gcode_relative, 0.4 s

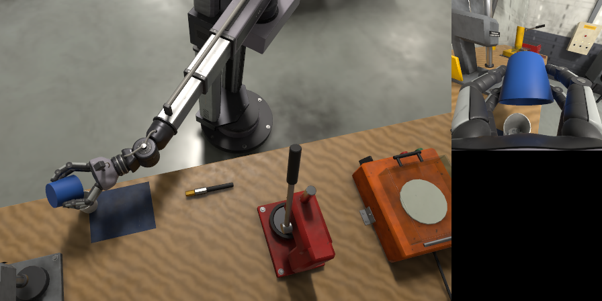R -18 -1015 168, -49 -87 0, -85 48 23, 59, tips 19 -38 146, 18 36 147, -18 37 146, -18 -38 146. Camera 498 -1049 1069, -20 38 -90, 85 52 3

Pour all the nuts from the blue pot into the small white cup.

G91 G1 X0.0 Y-0.1 Z44.0 A0.0 B0.0 C0.0 S44.0
